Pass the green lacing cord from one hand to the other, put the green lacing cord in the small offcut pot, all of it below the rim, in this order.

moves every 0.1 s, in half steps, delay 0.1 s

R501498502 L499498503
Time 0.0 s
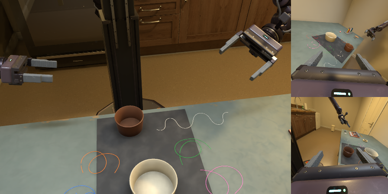C544 R426619408597522513519471406110e358527438 L559619408422531445438472573110e596539502

R504498500 L498498501
R508496499502502504495 L497498497500502496494
R519492494505506507500 L489498489502504490500
R532488489508510508491 L484498483505504487487
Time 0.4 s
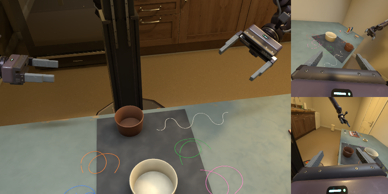C544 R428618407596524512518473406105e358526438 L558619407422533446438473573109e596538502

R545484483509514511500 L478496474507506482500
R555480476511518515492 L473496466508508477491
R566476472514520518500 L468494461511510474500
R574474469518522521493 L467494458511512469491
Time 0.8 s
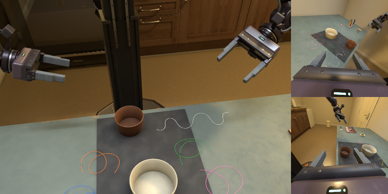C544 R439615402595532503509482402091e356521438 L553618400426547453438478575088e597537497

R574474470518522521500 L466492456510512467500
R569476473515522520496 L463492455512512467491
R558478478512520517500 L463492455512512467500
R549482481510516513500 L465492454513512469489
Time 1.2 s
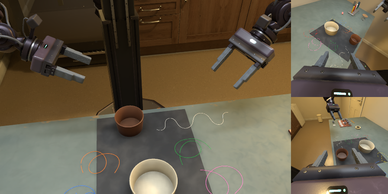C544 R455609395588547492494495400080e356518437 L545617390436568464441486579070e596535485

R536486487508510509500 L466494456513512469500
R524490490505508507500 L465492454510512467489
R512496497 L465490454510512467500
L466490456512512467488
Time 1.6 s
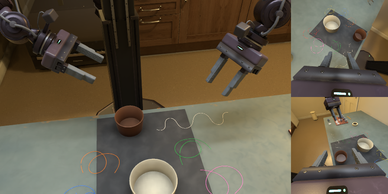C544 R462607392584553488487499401080e357519435 L538616379452584476446493584048e590534467

R501498502500500500500 L466490456512510467500
L468488455512510467490
L471488458511512469500
L473490462510512472495
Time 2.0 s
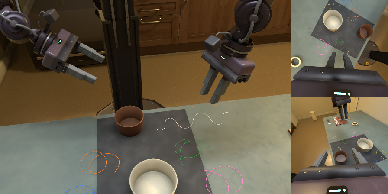C544 R462607392584553488486500401080e357519435 L530614368473596488452497588025e576529447

L478492468507508475500
L483490475507506480500
L489492485505504487500
L492494492503504492500
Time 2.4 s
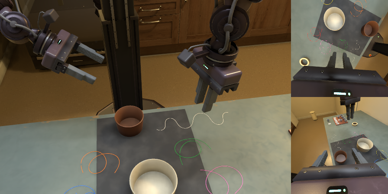C544 R462607392584553488486500401080e357519435 L525612361489599495458499591020e556524433

L497496499500502496500
L501498502499500498497
hold
R502498504
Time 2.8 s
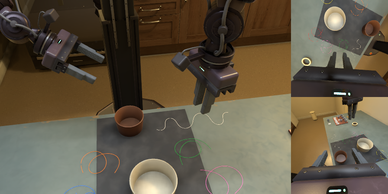C544 R462607392584553488486500401080e357519435 L525612359492600496458500591020e550522431

hold
hold
hold
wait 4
R502496504 L502496510
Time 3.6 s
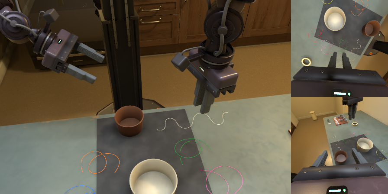C544 R462607392584553488486500401080e357519435 L525612359492600496458500591017e550522430

R502496506
hold
L503498507
hold
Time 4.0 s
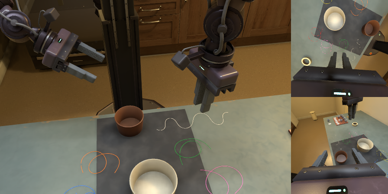C544 R462607392584553488486500401080e357519435 L525612360492600496458500591017e551522431

hold
hold
L500502504
Re501506497 L500508504e488510497
Re498510501 L502512506e490518498
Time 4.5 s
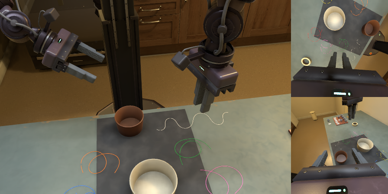C544 R462607392584553488486500401080e357519435 L525612360492600496458500591017e551522431

R501496502e497512503 L502516506e490520498
Re495514504 L502520506e490522496
R503496503e495518504 L502524504e490526496
Re494520507 L502526504e490530496
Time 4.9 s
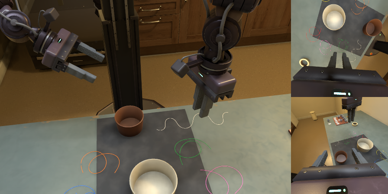C544 R462607392584553488486500401080e356521436 L525617360492600497458500591017e551527431

Re494522507 L502530504e490532498
Re493524509 L502534506e490536498
Re493524509 L502536504e490538498
Re493528509 L502538506e490540498
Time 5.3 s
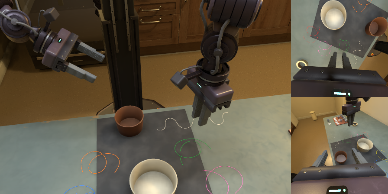C544 R462606392584553488486500401080e354525439 L525625360492600496458500591017e551534431

Re494528511 L500540504e490540496
Re493530509 L500540504e490542496
R501498502500500500500e494532511 L502540504e490544498
Re496532510 L502542506e490544498
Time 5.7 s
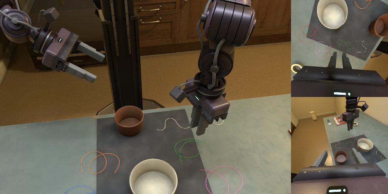C544 R462607392584553488486500401080e352531443 L525634360492600496458500591017e551543431

Re497532508 L502542506e490542498
Re497532508 L502540504e490540498
Re497534508 L502536504e490540498
Re497534508 L500534504e490538498
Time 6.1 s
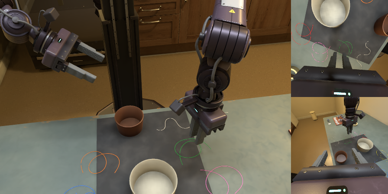C544 R462607392584553488486500401080e350538446 L525644360492600496458500591017e551553431

Re498532505 L500534504e492536497
Re498532505 L502530504e494536496
R503498501e499530503 L502526504e495532498
Re500526500 L502524506e492526497
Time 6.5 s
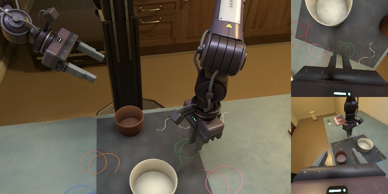C544 R462607392584553488486500401080e349544449 L525651360492600496458500591017e551561431

Re500520500 L502520506e490522498
Re501516497 L502516504e490518498
L500512504e490514498
L500508504e490510498
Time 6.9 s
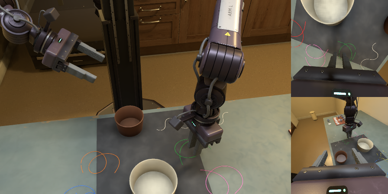C544 R462607392584553488486500401080e349549450 L525656360492600496458500591017e551566431

hold
R502500504
hold
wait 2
L502506504
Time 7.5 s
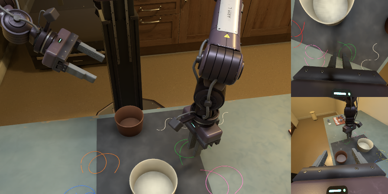C544 R462607392584553488486500401080e349550451 L525657360492600496458500591017e551567431

L502514504
L502522504
L501526502
L502524504
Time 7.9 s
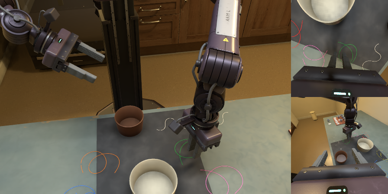C544 R462607392584553488486500401080e349550451 L525660360492600497459500591017e549569431

L502520506499502498500
L502512504
L502506504
L502506504500500500482
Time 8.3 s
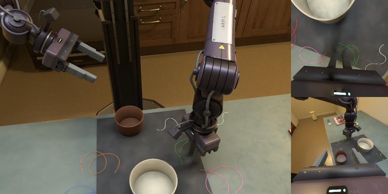C544 R462607393584553488486500401080e349550451 L525664360493600497459500591017e546570430

hold
hold
hold
hold
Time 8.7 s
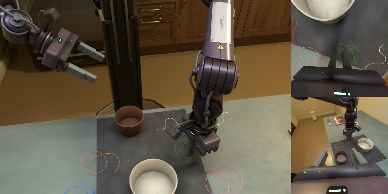C544 R462607393584553488486500401080e349550450 L525664360493600497459500591016e545570430

hold
L500502504
L500496504
L500484504
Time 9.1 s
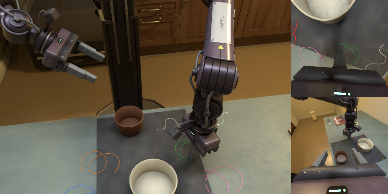C544 R462607393584553488486500401080e349550450 L525664360493600497459500591000e545570430

L501468506
L502462506
L502468506
L502478504
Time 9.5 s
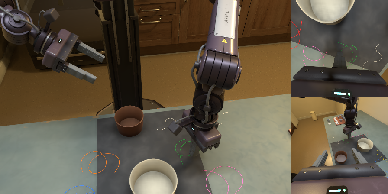C544 R462607392584553488486500401080e349550451 L525659360493600497459500591000e549568431

L500490504
L500496504
hold
hold
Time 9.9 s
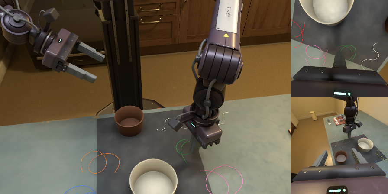C544 R462607392584553488486500401080e349550451 L525656360493600497459500591000e550567431

L500492504499500503500
L498484505498500505500
L498474505498502510500
L496462506495502513500
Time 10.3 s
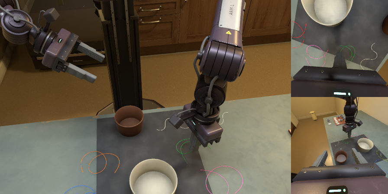C544 R462607392584553488486500401080e349550451 L524654360490599496459500591000e552566431

L492448508494504518500
L491434508493506520500
L485420506491506525500e552466519
L484412509491506530500e556452524
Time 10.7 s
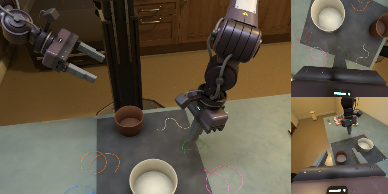C544 R462607392584553488486500401080e349550451 L522641361476597491463499593000e563564435

L483406512491506530500e551458528
L481404512492508532500e541472526
L479404511490508533500
L476410515491506530500
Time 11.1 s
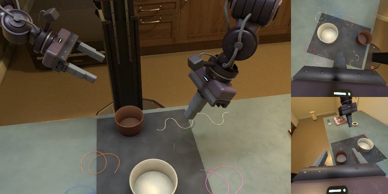C544 R462607393584553488486500401080e349550451 L518621363454588486468498595000e575555441

L470420521493506529500
L462432529492506527500
L454444535492506523500
L447456540493506520500
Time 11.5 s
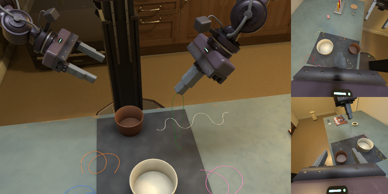C544 R462607392584553488486500401080e349550451 L510604367436575483473498596000e583555448

L440468547493504520500
L435476552494504518500
L433482552496504515500
L433486552496504515500
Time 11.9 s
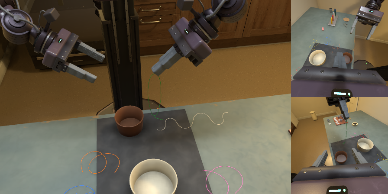C544 R462607392584553488486500401080e349550451 L496597377426565482476499597000e587561453

L441490549497502512500
L451490543497502512500
L459492532498502510500
L470494526499502507500
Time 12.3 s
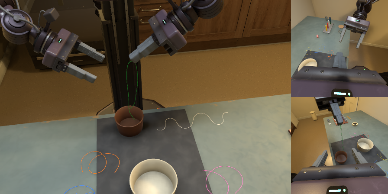C544 R462607392584553488486500401080e349550450 L484595387420557482478500598000e588566456

L480496519498502505500
L488496514
hold
hold
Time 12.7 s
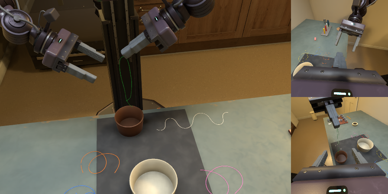C544 R462607392584553488486500401080e349550450 L479594390418555482479500598000e587568456

hold
hold
hold
L500500500
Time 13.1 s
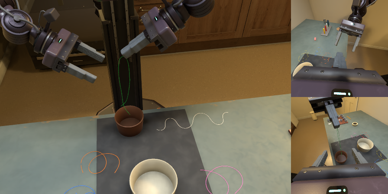C544 R462607392584553488486500401080e349550450 L479594390418555482479500598000e587568456

hold
hold
hold
hold
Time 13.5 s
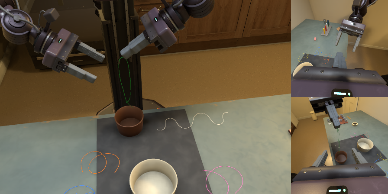C544 R462607392584553488486500401080e349550450 L479594390418555482479500598000e587569456

hold
hold
hold
hold
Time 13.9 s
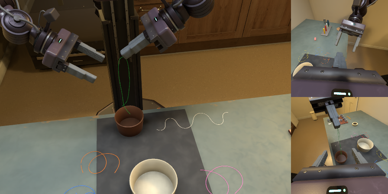C544 R462607392584553488486500401080e349550450 L479594390418555482479500598000e587569456

hold
hold
hold
hold
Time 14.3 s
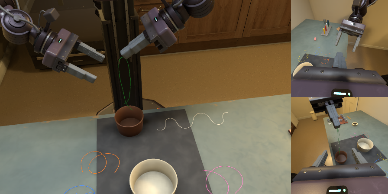C544 R462607392584553488486500401080e349550450 L479594390418555482479500598000e587569456

hold
hold
hold
hold
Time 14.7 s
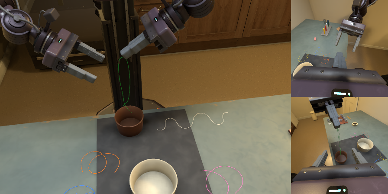C544 R462607392584553488486500401080e349550450 L479594390418555482479500598000e587569456

hold
hold
hold
hold
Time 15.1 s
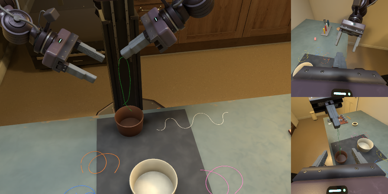C544 R462607392584553488486500401080e349550450 L479594390418555482479500598000e587569456

hold
hold
hold
hold
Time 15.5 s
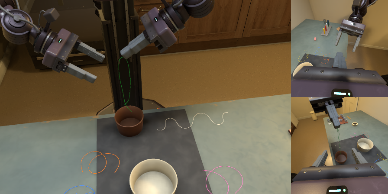C544 R462607392584553488486500401080e349550450 L479594390418555482479500598000e587569456

hold
hold
hold
hold
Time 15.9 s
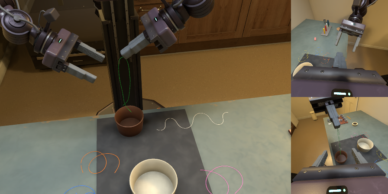C544 R462607392584553488486500401080e349550450 L479594390418555482479500598000e587569456

hold
hold
hold
hold
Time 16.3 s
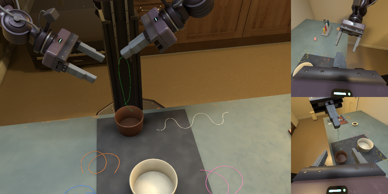C544 R462607392584553488486500401080e349550450 L479594390418555482479500598000e587569456

hold
hold
hold
hold
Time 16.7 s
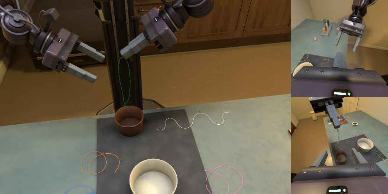C544 R462607392584553488486500401080e349550450 L479594390418555482479500598000e587569456

hold
hold
hold
hold
